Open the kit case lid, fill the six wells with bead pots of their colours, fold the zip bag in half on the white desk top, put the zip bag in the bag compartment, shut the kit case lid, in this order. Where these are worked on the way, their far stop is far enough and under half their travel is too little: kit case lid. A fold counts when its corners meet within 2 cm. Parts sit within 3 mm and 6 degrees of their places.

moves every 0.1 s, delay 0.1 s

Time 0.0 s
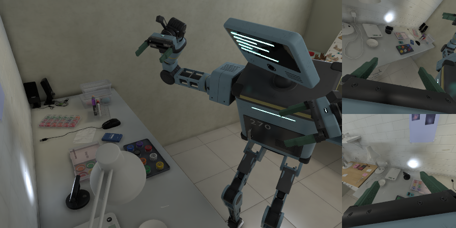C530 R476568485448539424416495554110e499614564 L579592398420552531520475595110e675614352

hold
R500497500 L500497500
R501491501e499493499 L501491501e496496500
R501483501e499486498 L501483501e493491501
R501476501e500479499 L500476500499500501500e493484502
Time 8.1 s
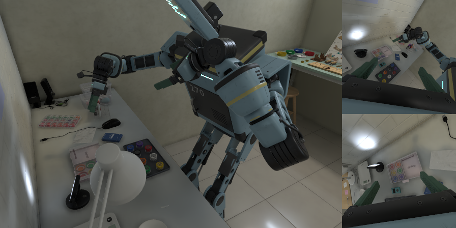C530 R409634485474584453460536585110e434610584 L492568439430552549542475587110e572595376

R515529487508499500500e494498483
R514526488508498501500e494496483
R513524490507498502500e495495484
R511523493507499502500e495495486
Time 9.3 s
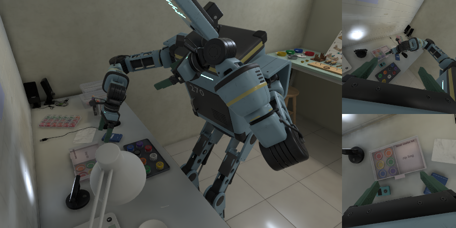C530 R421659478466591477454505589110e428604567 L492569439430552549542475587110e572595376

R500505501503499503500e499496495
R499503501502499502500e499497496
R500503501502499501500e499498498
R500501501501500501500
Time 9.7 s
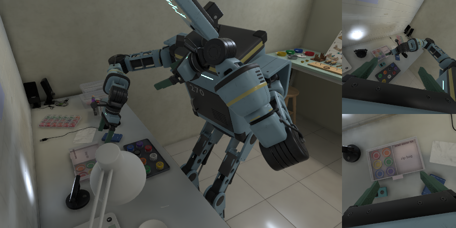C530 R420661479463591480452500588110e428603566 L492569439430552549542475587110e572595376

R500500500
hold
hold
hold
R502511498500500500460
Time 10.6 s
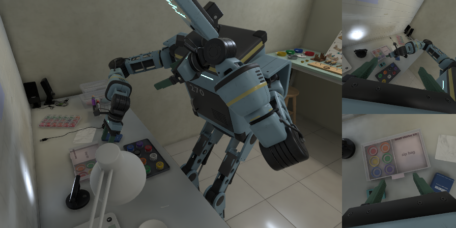C530 R423672477463591480452500588070e429607564 L492568439430552549542475587110e572595376

R499524497
R498518498e501505496
R498514498
R498507499
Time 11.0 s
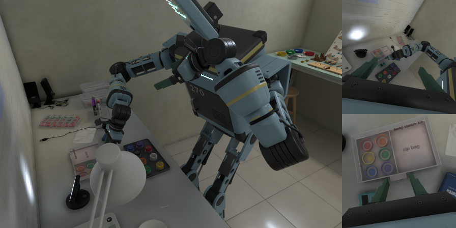C530 R422683476463591480452500588055e430613560 L492569439430552549542475587110e572595376

hold
hold
R500500500500500500497
R500500500500500500496
hold
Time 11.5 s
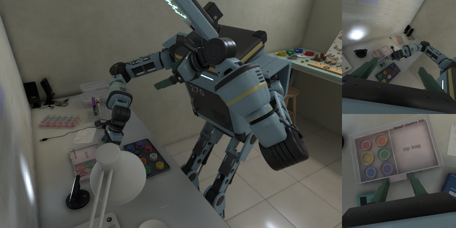C530 R422683476463591480452500588051e430613560 L492568439430552549542475587110e572595376

R500500500500500500497
hold
R500500500500500500497
hold
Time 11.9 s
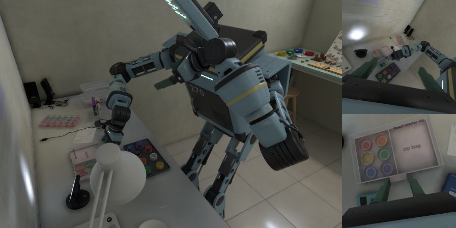C530 R422683476463591480452500588045e430613560 L492568439430552549542475587110e572595376

R500500500500500500497
hold
hold
R500500500500500500496
R500500500500500500509
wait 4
R499489500
R497477499501500499500
R494468496501500497500
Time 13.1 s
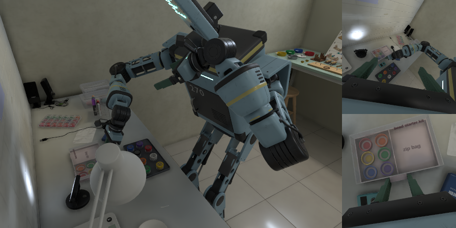C530 R422682476463591480452500588044e430612561 L492569439430552549542475587110e572595376

R491465494501500497500
R487465492501500497500
R484467490502500497500e496481492
R480469489502500498500e496481488
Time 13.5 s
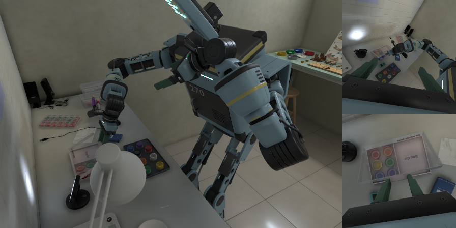C530 R417665473468593482452501588044e428603559 L492568439430552549542475587110e572595376

R477472487501500498500
R475476486501500497500
R473478485501500498500
R471482484501500498500
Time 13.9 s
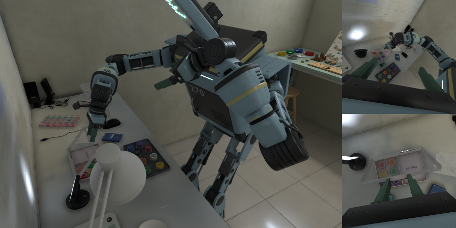C530 R408654468471594484452500588044e427599554 L492568439430552549542475587110e571595376

R470486483501500498500
R469490482502500497500
R468494482
R467498482501500498500
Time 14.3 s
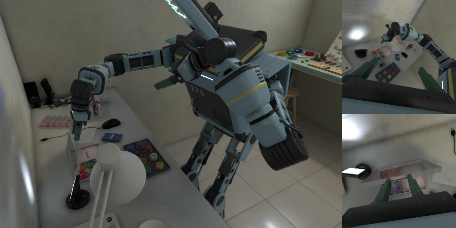C530 R394648461475596486451500587044e428595543 L492568439430552549542475587110e571595376

R469502483501500498500
R474504486501500499500
R480505489501500500510
R488503494
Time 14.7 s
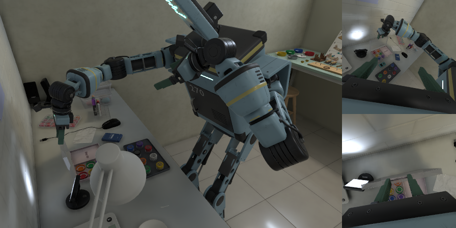C530 R381648453479597488451501587044e432594526 L492569439430552549542475587110e571595376

hold
hold
R500500500500500500500
hold
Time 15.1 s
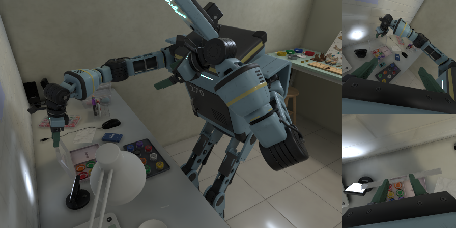C530 R378649452479597488451500587054e435594521 L492568439430552549542475587110e571595376

R500500499
hold
hold
R512489501500500500497
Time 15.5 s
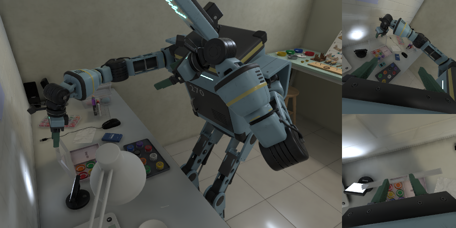C530 R378649451479597488451500587054e435594520 L492568439430552549542475587110e571595376

R526479502
R538481502499499501497
R547490500499498501500
R551498503499497501500
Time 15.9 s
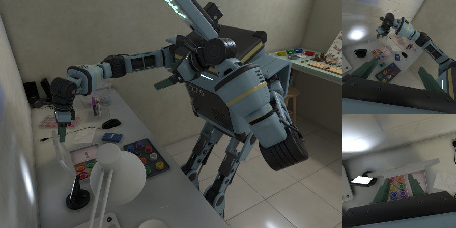C530 R391642452478597487450500587048e430592532 L492568439430552549542475587110e572595376

R552505508499496502500
R551512513499496502500e495506525
R549517517499496501500e496507523
R547520519499496501500e497510522
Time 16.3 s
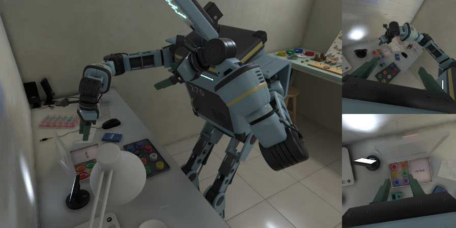C530 R413645456475595484445500584048e427594543 L492568439430552549542475587110e572595376

R546523521499496501500e498513520
R544522521498496502500e499512518
R543524522499496502500
R543525523499496501500
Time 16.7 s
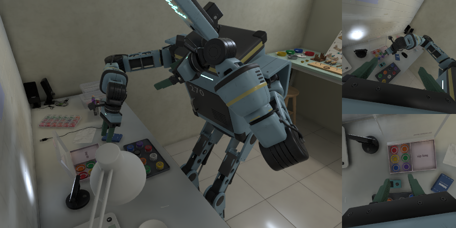C530 R433654465473594479440501580048e427600551 L492569439430552549542475587110e571595376

R543525523499496501500
R542524523499496502500
R542525523499496502500e504517505
R542525523498496502500e505518502
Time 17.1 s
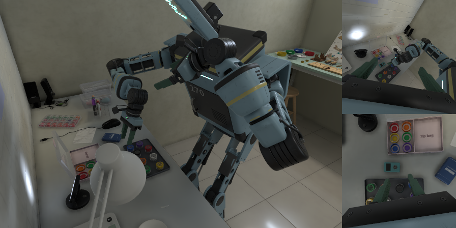C530 R452665475472593476436501576048e429608555 L492568439430552549542475587110e572595376

R541524522498496502500
R537522520499496502500
R531518517499497502500
R520511511
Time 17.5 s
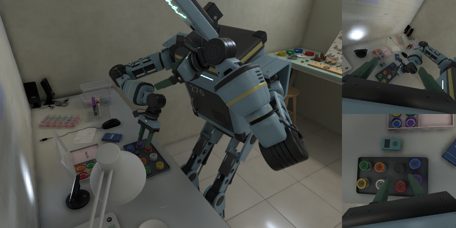C530 R468674484471592472432500573048e431615555 L492568439430552549542475587110e571595376

R508504504
hold
hold
hold
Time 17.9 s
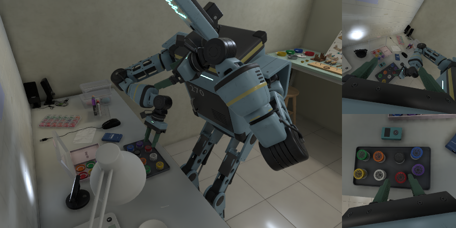C530 R473677487471591471431500572048e433619554 L492568439430552549542475587110e571595376

R497508500
R495516500501499500500e501501504
R496516501e501502503
R498511500e501503502
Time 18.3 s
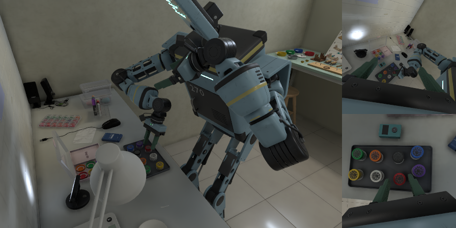C530 R472681487471591472430500572048e433620555 L492568439430552549542475587110e572595376

R500507500
R500502500
hold
R500500500500500500481
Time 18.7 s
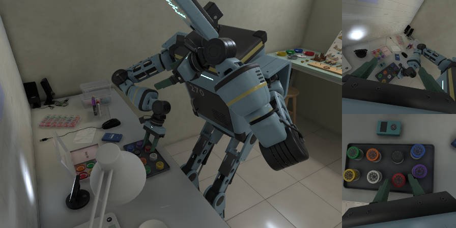C530 R472683487471592472430500572048e433621555 L492568439430552549542475587110e572595376

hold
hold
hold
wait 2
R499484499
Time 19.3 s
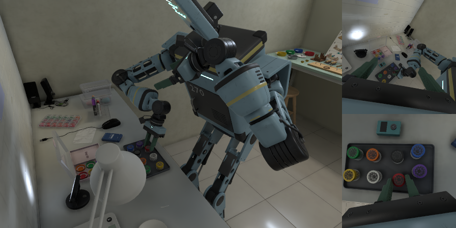C530 R472683487471592472430500572033e433621555 L492568439430552549542475587110e572595376

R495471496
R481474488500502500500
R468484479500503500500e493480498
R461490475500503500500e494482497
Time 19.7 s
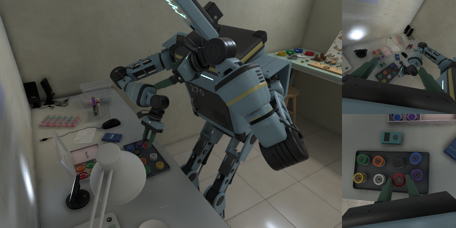C530 R466674483470591472431500573034e430614555 L492568439430552549542475587110e572595376

R459494474500504500500e496487497
R459497474500504500500e497491495
R459498473499503500500e498492492
R460501473499503500500e499495490
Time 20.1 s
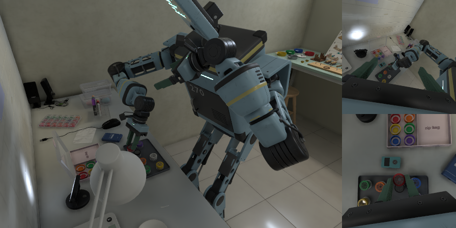C530 R448672471469592474436500576033e429609552 L492569439430552549542475587110e572595376

R459502474500503500500e501496487
R459504474500503500500e502498485
R460504474499504500500e502499482
R460506474500504501500
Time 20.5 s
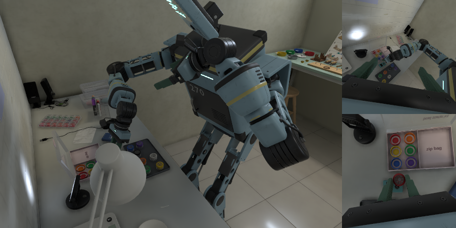C530 R432673461468592475439500579033e429608547 L492568439430552549542475587110e572595376

R461506475500503501500
R466506478499502500500
R473505482499502500500
R484503490
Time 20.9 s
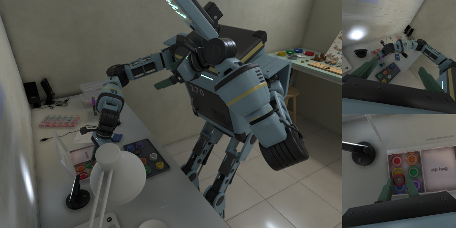C530 R413676449467592477443500582033e432609536 L492568439430552549542475587110e572595376

R494501496
R499501499
hold
hold
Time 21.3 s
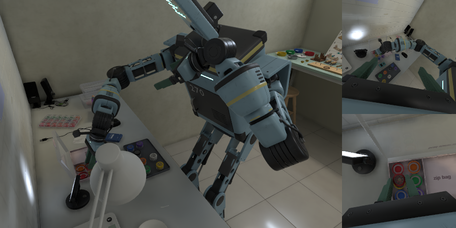C530 R410676447467591477444500583033e432609535 L492568439430552549542475587110e572595376

hold
hold
R492501494
R484504488501501500500
R485510488
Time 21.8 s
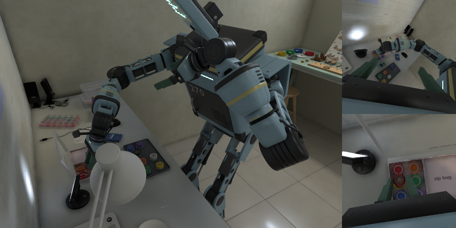C530 R409677446467591477444500583033e433609534 L492568439430552549542475587110e572595376

R490514492
R495512497
R498508500
R500509501
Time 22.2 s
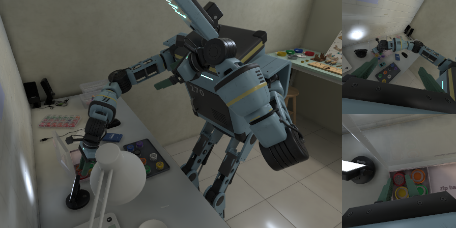C530 R404681442466591477444500583033e435611528 L492568439430552549542475587110e572595376

R501510500500500500510
R502509500501500499507
hold
R500500500500500500500
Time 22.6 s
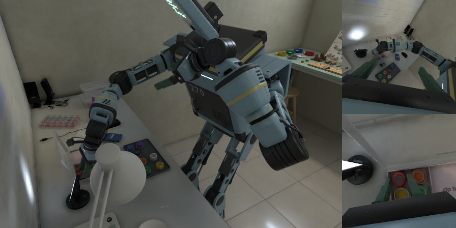C530 R404684442467592478444500583040e436613527 L492569439430552549542475587110e572595376

hold
hold
hold
R504485502500499500507
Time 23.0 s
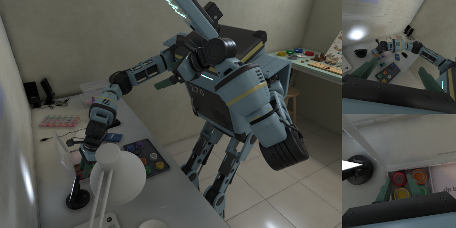C530 R404684442466591477444500583040e436613527 L492568439430552549542475587110e572595376

R510472504
R524474508500497500500e490485515
R540487513501494499500e491491518
R547493516501493499500
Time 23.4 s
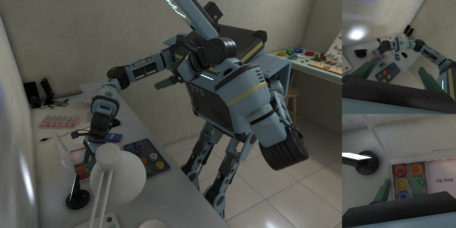C530 R415674445468592476440500580047e432608534 L492568439430552549542475587110e572595376

R549497517501493499500
R549499517501494499500
R549501516502494499500
R549503516502493498500e500502505
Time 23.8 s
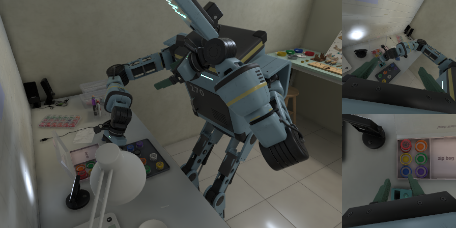C530 R434673452471592474433500575047e431608539 L492568439430552549542475587110e572595376

R549504516501493498500e500503503
R549505517501493499500e502507500
R548505516501493499500e503509498
R542504514501494499500e504508496
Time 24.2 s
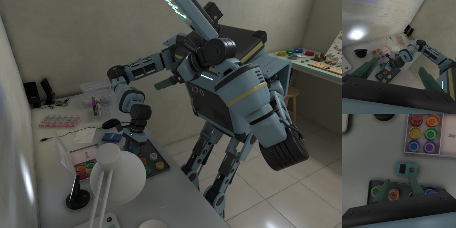C530 R458675460476593472425500566047e432611540 L492568439430552549542475587110e572595376

R534505511501495499500e504508495
R520503506
R508501503
hold
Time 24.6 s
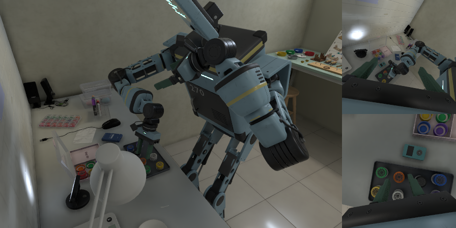C530 R468676464478593472422500563047e433614539 L492568439430552549542475587110e572595376

hold
hold
R499509498
R499517497
R499517498
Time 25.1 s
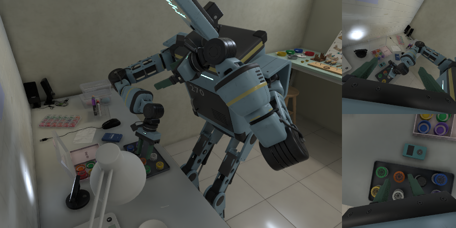C530 R468679463478593472422500563047e434616539 L492568439430552549542475587110e572595376

R500513500
R500507500500499500500
hold
R500500500
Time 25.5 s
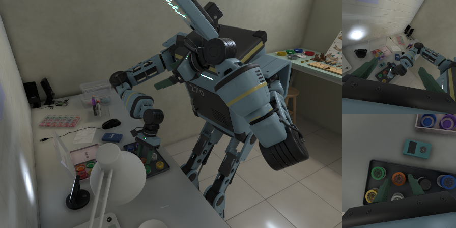C530 R468683463478594472422500562047e434618539 L492568439430552549542475587110e572595376

R500500500500500500482
hold
hold
hold
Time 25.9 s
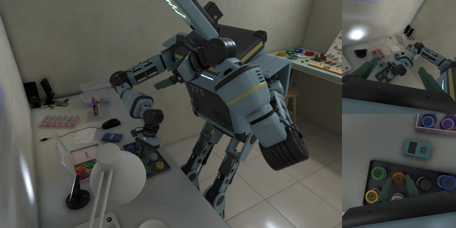C530 R467683463478594472421500562033e434618539 L492568439430552549542475587110e572595376

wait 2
R499485500500501500500
R494472499500502500500e493483499
R478474497500506500500
R462483496500511500500
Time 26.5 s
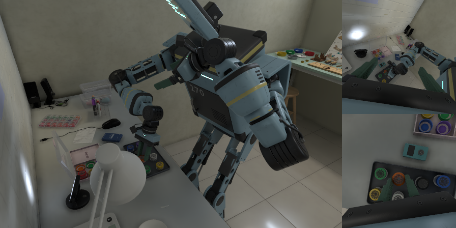C530 R465676463477593473423500564033e432612540 L492569439430552549542475587110e571595376

R453490496500513500500
R451495495500512500500
R451498495500512500500e497492506
R451500495500513500500e498493502
